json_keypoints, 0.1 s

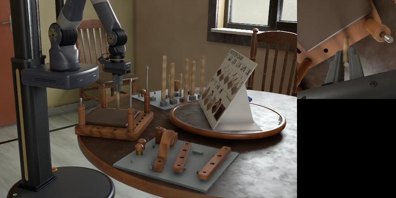R 410 -97 129, 0 0 -100, -100 10 0, 11. Base. Camera 1184 -1518 535, -39 88 -27, 91 40 1
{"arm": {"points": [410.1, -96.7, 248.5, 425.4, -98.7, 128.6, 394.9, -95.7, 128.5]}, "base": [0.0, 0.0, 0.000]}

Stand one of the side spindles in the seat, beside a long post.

{"arm": {"points": [409.4, -96.0, 238.1, 419.5, -97.4, 118.1, 399.6, -95.4, 118.0]}, "base": [-0.1, -0.2, 0.000]}
